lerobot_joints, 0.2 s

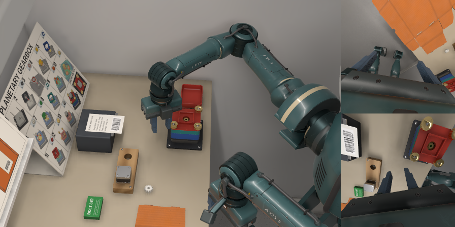R joints 68 101 -64 108 -86 93 109, 316 -513 124, 0 -1 -100, -99 17 0, 34. L joints 113 1 -88 79 112 -96 79, 410 -73 246, 0 0 -100, 0 -100 0, 110. Torso joints 319. Base. Camera 877 372 1268, -39 -58 -72, -84 54 2
{"right_j1.pos": 68.2, "right_j2.pos": 100.6, "right_j3.pos": -64.4, "right_j4.pos": 108.4, "right_j5.pos": -85.6, "right_j6.pos": 92.8, "right_j7.pos": 108.6, "right_grip.pos": 31, "left_j1.pos": 112.8, "left_j2.pos": 1.2, "left_j3.pos": -88.4, "left_j4.pos": 78.8, "left_j5.pos": 112.1, "left_j6.pos": -96.2, "left_j7.pos": 79.2, "left_grip.pos": 100, "t1.pos": 318.7, "forward.pos": 0.0, "left.pos": 0.0, "turn_left.pos": 0.0}

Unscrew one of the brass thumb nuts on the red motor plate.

{"right_j1.pos": 66.7, "right_j2.pos": 107.0, "right_j3.pos": -64.8, "right_j4.pos": 111.2, "right_j5.pos": -83.3, "right_j6.pos": 90.5, "right_j7.pos": 131.8, "right_grip.pos": 31, "left_j1.pos": 112.8, "left_j2.pos": 1.2, "left_j3.pos": -88.4, "left_j4.pos": 78.8, "left_j5.pos": 112.1, "left_j6.pos": -96.2, "left_j7.pos": 79.2, "left_grip.pos": 100, "t1.pos": 318.7, "forward.pos": -0.2, "left.pos": 0.1, "turn_left.pos": 0.0}
